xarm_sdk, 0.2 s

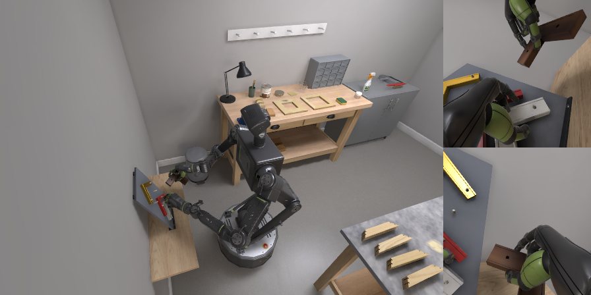R 523 -159 149, 70 6 -71, 62 -53 57, 23, tips 15 21 124, 16 72 125, 7 45 63, -10 42 56, -22 42 51. L 582 -21 92, 69 -36 -63, -25 69 -67, 30, tips 14 -16 124, 15 -79 125, 7 -43 72, -10 -41 61, -21 -39 57. Base. Camera 484 805 1227, -22 -72 -66, -96 29 0
right.set_servo_cartesian([523.2, -158.9, 148.9, 141.2, -24.1, 67.8])
right.set_gripper_position(200)
right.move_thumb(15.1, 20.7, 124.4)
right.move_index(16.0, 71.7, 125.1)
right.move_middle(6.6, 44.8, 62.5)
right.move_ring(-10.4, 42.3, 55.8)
right.move_little(-22.1, 41.8, 50.7)
left.set_servo_cartesian([582.4, -21.3, 91.7, -133.0, 22.8, -137.4])
left.set_gripper_position(264)
left.move_thumb(14.2, -15.9, 124.4)
left.move_index(15.1, -78.6, 125.1)
left.move_middle(6.6, -42.8, 71.9)
left.move_ring(-9.8, -41.2, 61.1)
left.move_little(-21.3, -39.2, 56.9)
base.move(0.0, 0.0, 0.0)

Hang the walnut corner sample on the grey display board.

right.set_servo_cartesian([523.9, -137.6, 163.0, 137.1, -19.9, 76.8])
right.set_gripper_position(67)
right.move_thumb(18.1, 42.7, 119.4)
right.move_index(18.2, 50.8, 119.4)
right.move_middle(6.6, 44.8, 62.4)
right.move_ring(-10.4, 43.3, 55.8)
right.move_little(-21.8, 41.8, 50.5)
left.set_servo_cartesian([560.2, -17.3, 100.3, -133.0, 22.8, -137.4])
left.set_gripper_position(242)
left.move_thumb(14.8, -17.6, 124.4)
left.move_index(15.1, -76.6, 125.0)
left.move_middle(6.6, -43.5, 73.8)
left.move_ring(-9.8, -41.0, 63.1)
left.move_little(-21.4, -39.3, 58.8)
base.move(-0.2, 0.0, 0.0)
